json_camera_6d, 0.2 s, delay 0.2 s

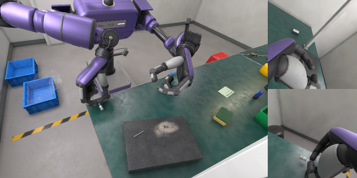R -187 78 701, 14 89 44, -82 35 -45, 0, tips 31 67 196, 32 95 197, 12 79 110, -18 76 97, -39 74 88. L 93 -18 580, -89 44 -8, -44 -80 40, 6, tips 30 -59 196, 31 -105 198, 11 -76 129, -17 -71 115, -37 -69 104. Camera 590, 9 -70 -71
{"right": {"position": [-0.187, 0.078, 0.701], "rotation": [0.554, 0.296, -0.778, -0.821, 0.352, -0.451], "gripper": 0.000, "thumb": [0.031, 0.067, 0.196], "index": [0.032, 0.095, 0.197], "middle": [0.012, 0.079, 0.110], "ring": [-0.018, 0.076, 0.097], "little": [-0.039, 0.074, 0.088]}, "left": {"position": [0.093, -0.018, 0.580], "rotation": [-0.110, -0.397, -0.911, -0.436, -0.804, 0.403], "gripper": 0.006, "thumb": [0.030, -0.059, 0.196], "index": [0.031, -0.105, 0.198], "middle": [0.011, -0.076, 0.129], "ring": [-0.017, -0.071, 0.115], "little": [-0.037, -0.069, 0.104]}}

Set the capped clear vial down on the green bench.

{"right": {"position": [-0.191, 0.088, 0.715], "rotation": [0.558, 0.301, -0.774, -0.819, 0.353, -0.453], "gripper": 0.000, "thumb": [0.031, 0.077, 0.192], "index": [0.034, 0.084, 0.191], "middle": [0.012, 0.079, 0.109], "ring": [-0.018, 0.076, 0.097], "little": [-0.039, 0.074, 0.089]}, "left": {"position": [0.093, -0.019, 0.579], "rotation": [-0.110, -0.398, -0.911, -0.436, -0.804, 0.404], "gripper": 0.006, "thumb": [0.030, -0.059, 0.196], "index": [0.031, -0.105, 0.198], "middle": [0.010, -0.076, 0.130], "ring": [-0.018, -0.071, 0.116], "little": [-0.037, -0.069, 0.104]}}
